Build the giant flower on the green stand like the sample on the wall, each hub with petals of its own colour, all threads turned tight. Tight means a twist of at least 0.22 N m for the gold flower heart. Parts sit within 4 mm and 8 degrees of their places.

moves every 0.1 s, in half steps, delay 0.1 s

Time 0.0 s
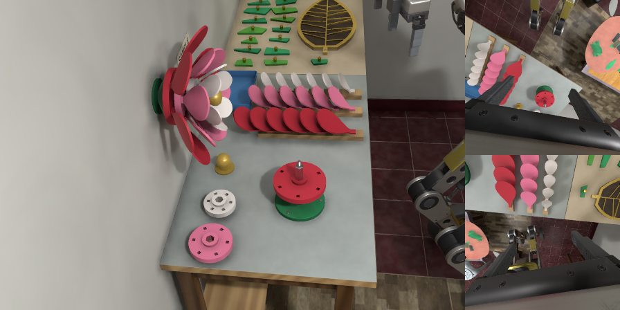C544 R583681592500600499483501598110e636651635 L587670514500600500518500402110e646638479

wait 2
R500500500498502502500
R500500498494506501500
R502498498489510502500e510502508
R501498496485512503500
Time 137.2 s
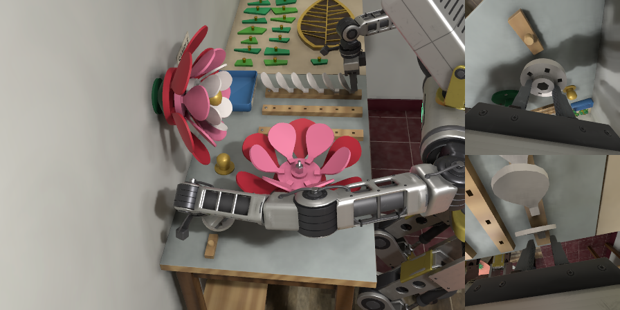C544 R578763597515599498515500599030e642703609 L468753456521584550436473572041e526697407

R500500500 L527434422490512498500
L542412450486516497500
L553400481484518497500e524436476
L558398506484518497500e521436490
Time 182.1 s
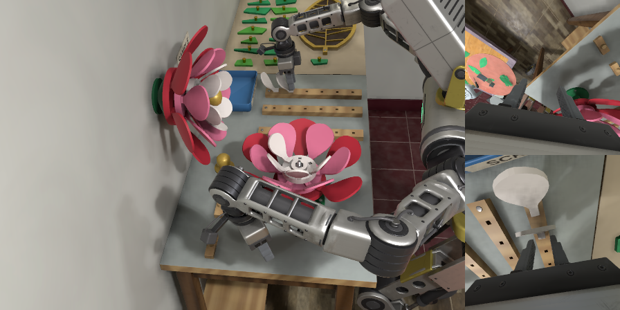C544 R526763604515599498514500599031e589694599 L497723410522597509463500593060e550680376

R500510498
R500520498
R500522498
R500518500
R500512500
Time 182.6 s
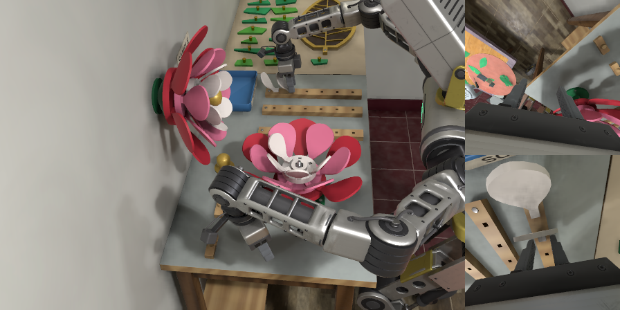C544 R526766604515599498514500599031e588695599 L497723410522597509463500593060e550680376

R500504500500500500479
hold
R500500500
hold
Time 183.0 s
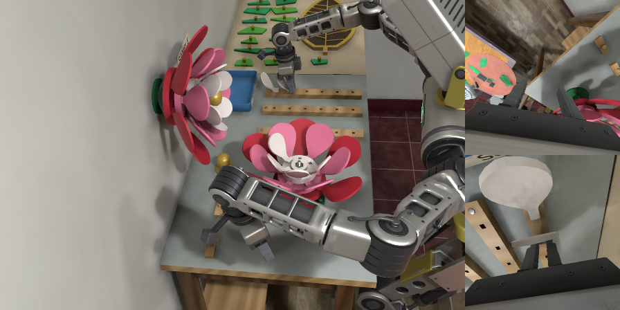C544 R526767604515599498514500599015e588696599 L497723410522597509463500593060e550680376

R498498500
R498482500500500500495
R498464502500500502504
R496450501500496502500e504476499
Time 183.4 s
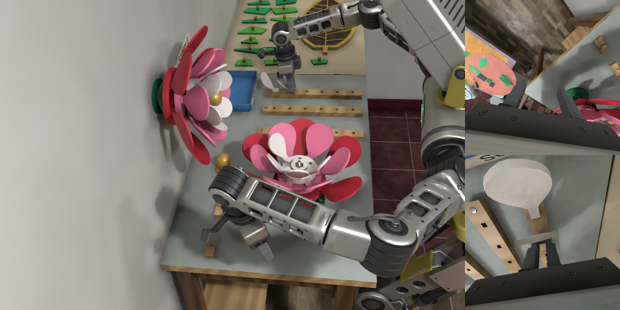C544 R526764604514599498514500599013e589694599 L497723410522597509463500593060e550680376

R498444500500488500500e503470497
R498432498500464500500e503468497
R500424492500440500500e507468497
R501426465498418500500e511464496
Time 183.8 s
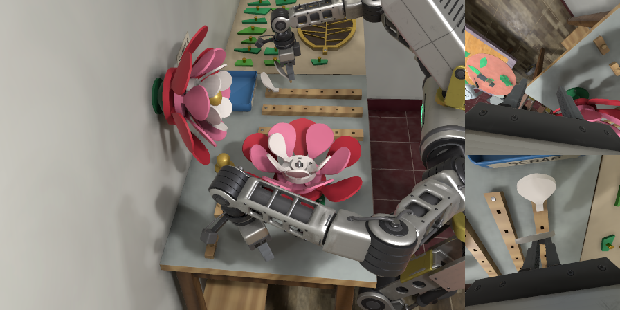C544 R526750603514599501489500599012e590688598 L497723410522597509463500593060e550680376

R502436433498406500500
R502448404500400500500
R502458388500400500500
R500464379498400502500e491474486
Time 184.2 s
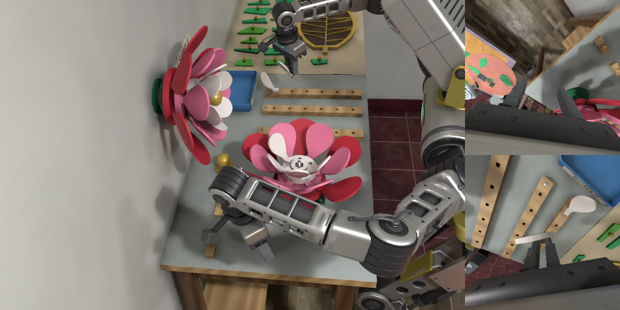C544 R526738585509599511426500567012e591682597 L497723410523597509463500593060e550680376

R499466373498400502500e482472478
R501468371498400500500e475476474
R501470371498400500500e468480469
R501470371498402500500e463480463
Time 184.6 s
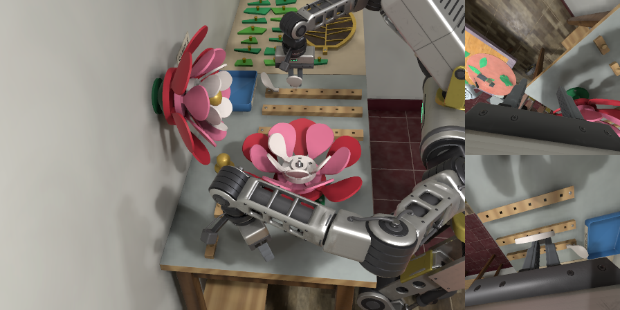C544 R527731557500599514400500498012e586676592 L497723410522597509463500593060e550680376

R502470369498402500500e458480456
R502468369498400500500e455482451
R500468369498400500500e455484445
R500470367496400499500e454488439
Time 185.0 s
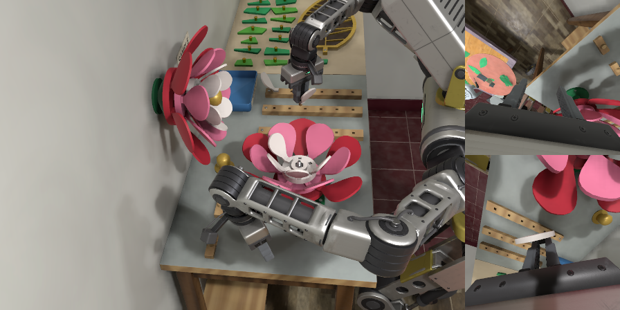C544 R528724529491599510427501431012e577672581 L497723410522597509463500593060e550680376

R502470367496400499500e453490433
R504468370498400500500e452494426
R504470370500400500500e454498418
R505482374500404500500e459504417
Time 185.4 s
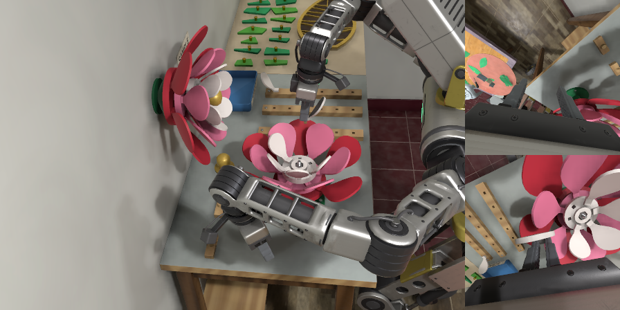C544 R529718501489599501493501400012e567670565 L497723410522597509463500593060e550680376

R504498388498414500500e465510425
R502530427498442500500
R502558464500472500500
R500564490500490500500
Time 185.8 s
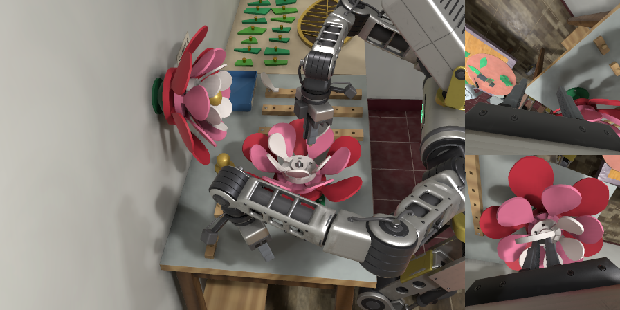C544 R530723484490599496537500407012e561675554 L497723410522597509463500593060e550680376

R500552498
R500532502
R500516502
R500506500
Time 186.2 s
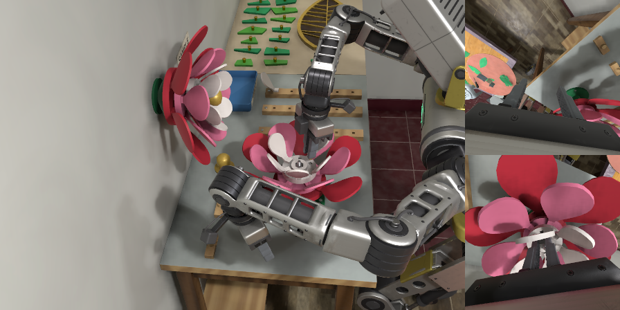C544 R530731483490599496539500408012e559679554 L497723410522597509463500593060e550680376

hold
hold
R500500500
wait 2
R500502500
R498506500
R498510500500500498500
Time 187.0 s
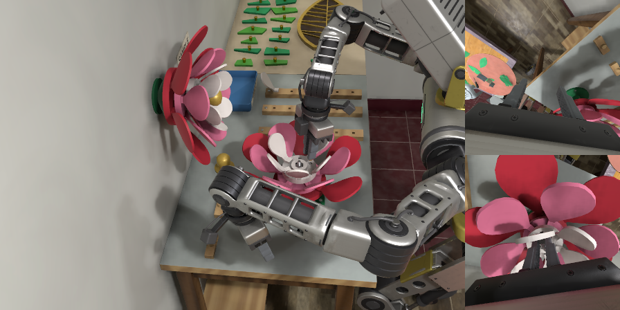C544 R530731483490599496538500408012e559679554 L497723410522597509463500593060e550680376

R500510500
R500510500
R500510500
R500510500e502498502
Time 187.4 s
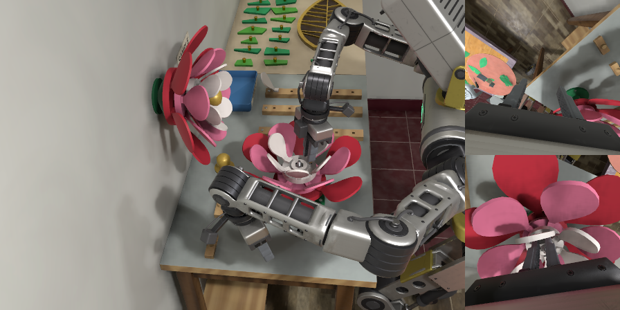C544 R529733483491599496538500408012e559680554 L497723410522597509463500593060e550680376

R500510500
R500510502
R500512500
R500508500
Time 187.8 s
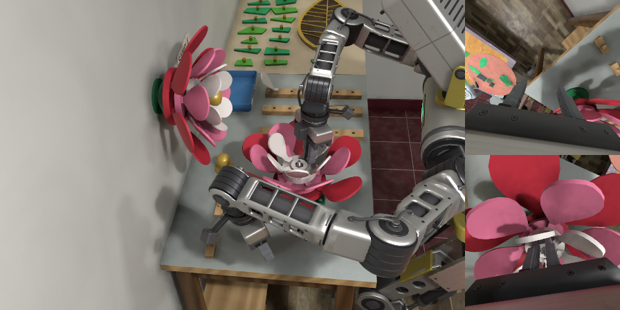C544 R529736483491599496538500408012e559681554 L497723410522597509463500593060e550680376

hold
hold
R500500500500500500510
R500500500500500500507
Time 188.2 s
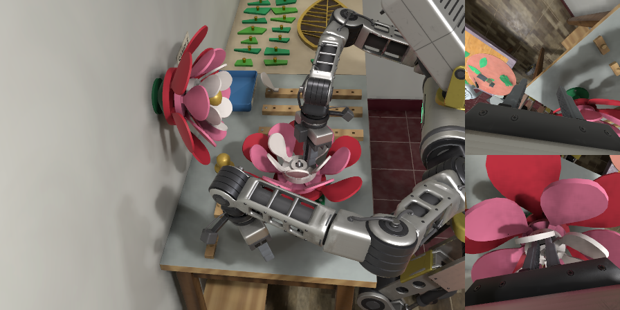C544 R530736483491599496538500408016e559681554 L497723410522597509463500593060e550680376

hold
hold
R500496500
R500480500
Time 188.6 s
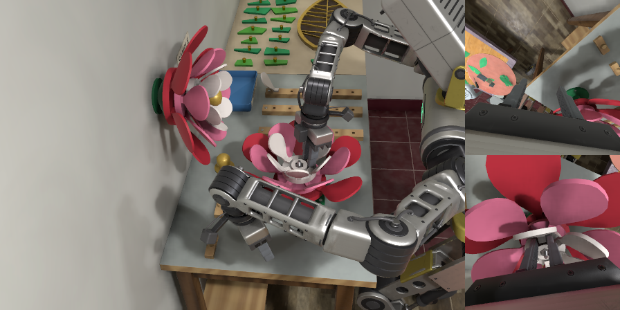C544 R530736483491599496538500408019e559681554 L497723410522597509463500593060e550680376

R500460500500504500500
R500442500500514500500
R500432502500528500500
R498428510500548502500e518452494
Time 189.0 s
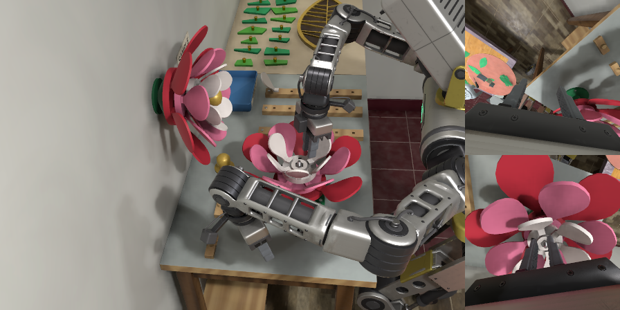C544 R529725484490599497528500404019e560676553 L497723410522597509463500593060e550680376

R497434524500568502500e524450501
R492460556500584500500e526464524
R489490588500594500511e527480547
R487516610500596500500e529494566
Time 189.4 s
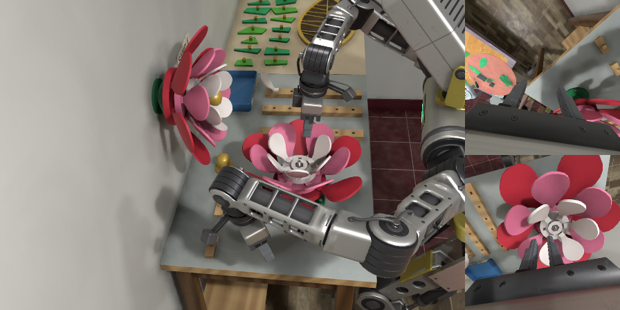C544 R528716495489599503470500405029e566668558 L497723409523597509463500593060e550680376

R484532619500596500500e530504570
R484540623502594500500e530510568
R486542624502594500500e531512564
R487542624502594500500e530516558
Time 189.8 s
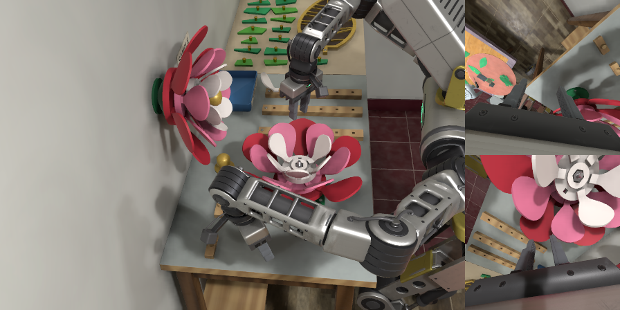C544 R524724521493599510415499447030e572669573 L497723410522597509463500593060e550680376

R487542624502594498500e531518554
R486542624502592498500e527522547
R486542622502592500500e526522542
R486542620502592500500e523522536
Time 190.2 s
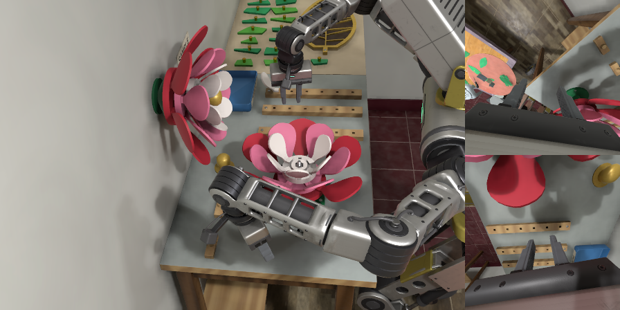C544 R521733547502599512401500513030e578674584 L497723410522597509463500593060e550680376

R486540620502594498500e518526530
R486540622502594498500e511528525
R486542622502592498500e508528520
R486542620502592500500e503530515
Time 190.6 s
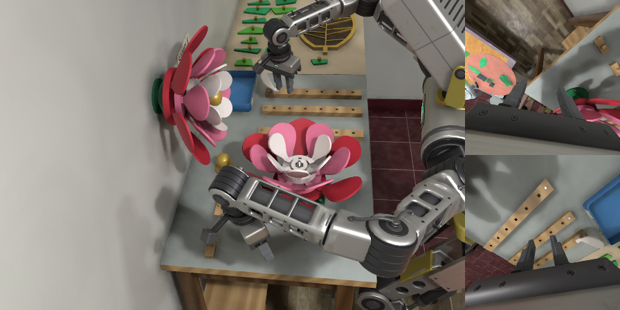C544 R518742573510599509433501574030e581680589 L497723410522597509463500593060e550680376

R485540617502592500500e492534507
R485540617502592498500e482540498
R484542611502586498500e472544488
R488548585502566500500
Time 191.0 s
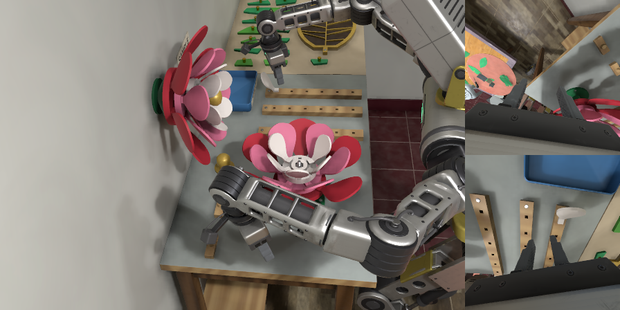C544 R514751599515599501494500600030e577688589 L497723410522597509463500593060e550680376

R493552554502542500500
R495552525500520500500
R496546507
R500528500
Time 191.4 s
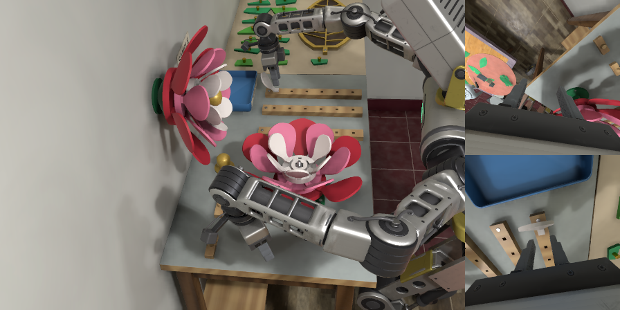C544 R513761606515599497515500599030e574697587 L497723410522597509463500593060e550680376

R500510498
hold
hold
hold
R500510498
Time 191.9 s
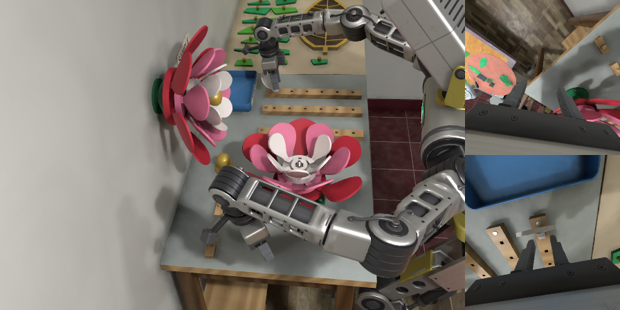C544 R513763606515599498514500599030e574697587 L497723410522597509463500593060e550680376

R501520496
R503522497
R500518498
R500512500
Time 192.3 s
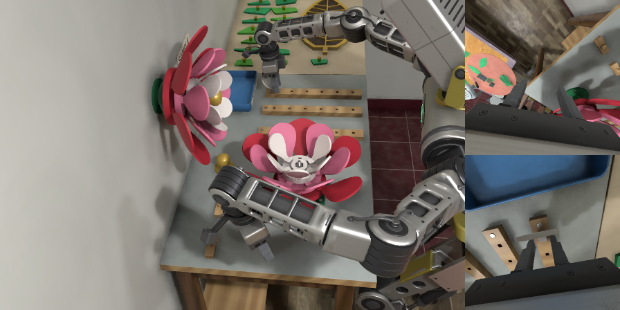C544 R513767605515599498514500599030e574699588 L497723410522597509463500593060e550680376

R500506500502500500479
hold
hold
hold
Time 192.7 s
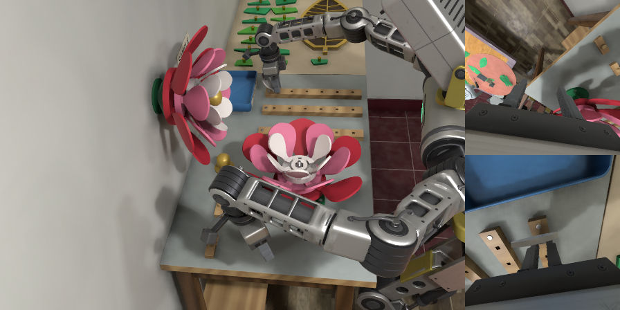C544 R514768605515599499514499599015e574699588 L497723410522597509463500593060e550680376

R498496500
R498482500498500500495
R498466500
R498456500500504502500
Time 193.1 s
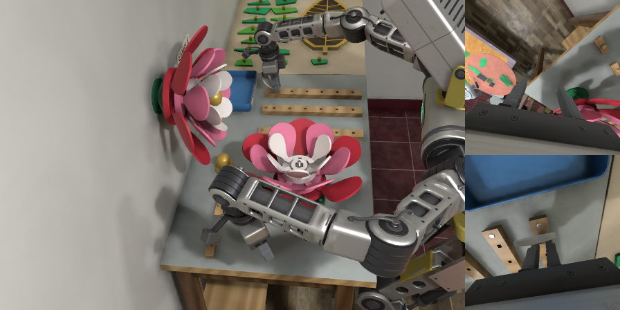C544 R513764605515599498514500599013e574698587 L497723410522597509463500593060e550680376

R498454498500510502500
R501462488500524500500e508474502
R501468467500538500500e513466505
R505462431500544500500
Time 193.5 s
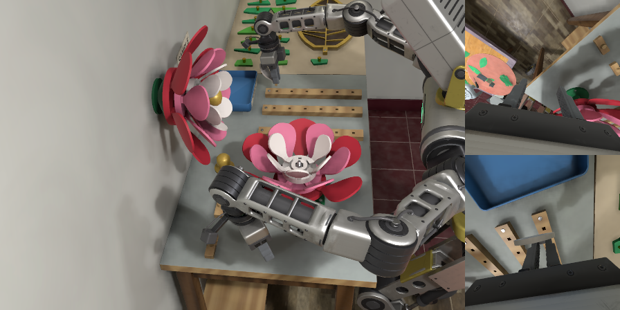C544 R513756602513599496531500595013e576692589 L497723410523597509463500593060e550680376

R507454399500544500500
R509448381500544500500
R510448377500544500500
R510448377500542500500e509452488
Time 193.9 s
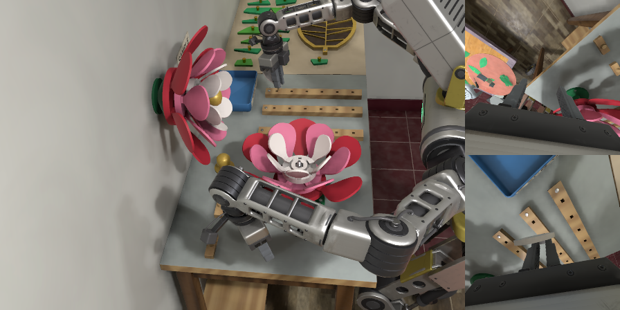C544 R515745579511599493559499581013e581683590 L497723410523597509463500593060e550680376

R508446377500542502500e502450480
R508446377498542502500e497454475
R510448377498542500500e493456468
R510448377500542500500e488456461
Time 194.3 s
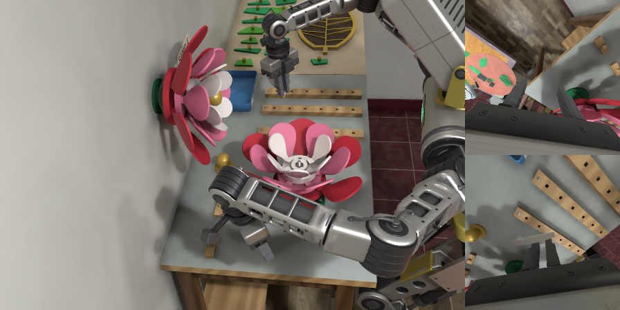C544 R518734552507599490581500559013e581672585 L497723410523597509463500593060e550680376

R508446377500542500500e485454454
R508446377500542500500e485454446
R510448379500542500500e485454437
R510448379500540500500e486456432
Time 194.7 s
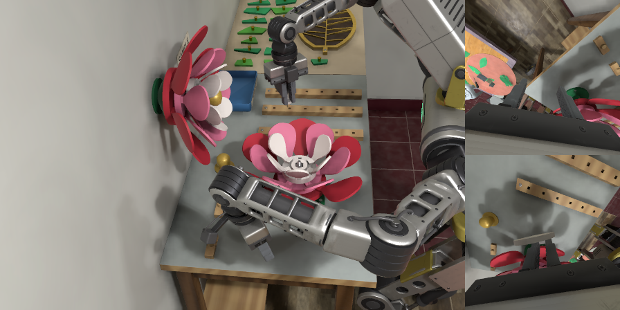C544 R520723526504599489595500531013e578662573 L497723410523597509463500593060e550680376

R510446379500540500500e487456426
R508450377500542500500e489460418
R508458379500542500500e492464412
R509484393500538500500
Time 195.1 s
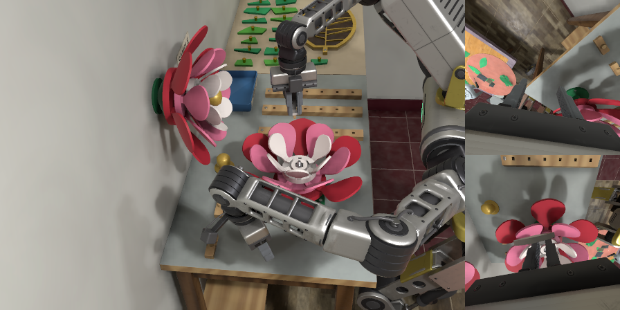C544 R523712500501599489600500502013e576653555 L497723410522597509463500593060e550680376

R506514413500530500500
R503554447498518500500
R500584480
R500582498e484518501
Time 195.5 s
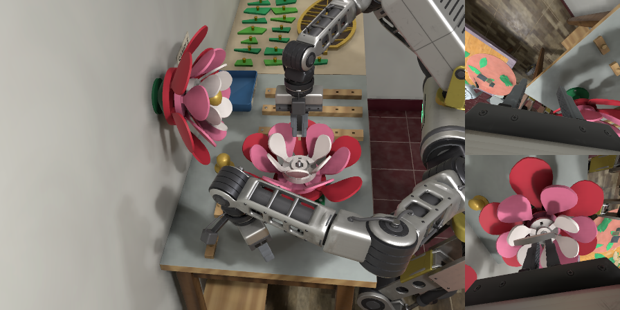C544 R524722487499599489599499487013e572655547 L497723409522597509463500593060e550680376

R500558502e490510498
R502532500502500502500e494506499
R500516502e496506499
R500506502500500500500
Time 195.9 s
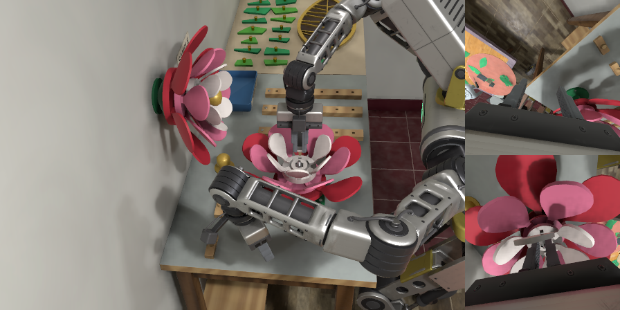C544 R524731488498599489599500487013e570656547 L497723410522597509463500593060e550680376

hold
hold
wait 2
R500502500
R500506500
